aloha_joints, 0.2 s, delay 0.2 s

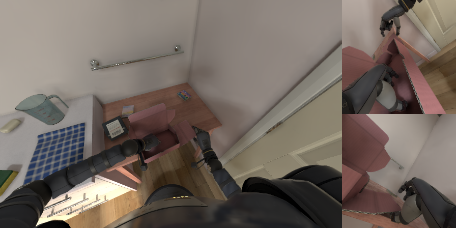R joints -26 14 -7 100 20 21 -6, 445 -218 49, 81 12 -57, 58 0 82, 38, tips 14 10 124, 15 82 125, 6 44 74, -10 40 66, -22 39 60. L joints 30 37 -73 110 24 -47 2, 414 47 16, 24 9 -97, -38 92 -1, 45, tips 10 -5 124, 13 -87 125, 6 -44 72, -10 -41 64, -21 -39 59. Torso joints 786. Base. Head -10 52. Camera 121 -14 691, 61 -11 -79, -17 -98 0
[0.528, 0.653, -1.267, 1.914, 0.421, -0.822, 0.034, 0.47, 0.010, -0.005, 0.124, 0.013, -0.087, 0.125, 0.006, -0.044, 0.072, -0.010, -0.041, 0.064, -0.021, -0.039, 0.059, -0.460, 0.237, -0.122, 1.739, 0.354, 0.358, -0.111, 0.40, 0.014, 0.010, 0.124, 0.015, 0.082, 0.125, 0.006, 0.044, 0.074, -0.010, 0.040, 0.066, -0.022, 0.039, 0.060, 0.786, 0.000, 0.000, 0.000, -0.176, 0.907]

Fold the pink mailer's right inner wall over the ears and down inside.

[0.521, 0.655, -1.277, 1.878, 0.434, -0.790, 0.022, 0.47, 0.015, -0.006, 0.124, 0.015, -0.087, 0.126, 0.006, -0.044, 0.072, -0.010, -0.041, 0.064, -0.021, -0.039, 0.059, -0.470, 0.185, -0.042, 2.023, 0.384, -0.149, -0.116, 0.27, 0.015, 0.012, 0.124, 0.015, 0.082, 0.125, 0.006, 0.044, 0.075, -0.010, 0.040, 0.066, -0.021, 0.039, 0.060, 0.785, 0.000, 0.000, 0.000, -0.176, 0.907]
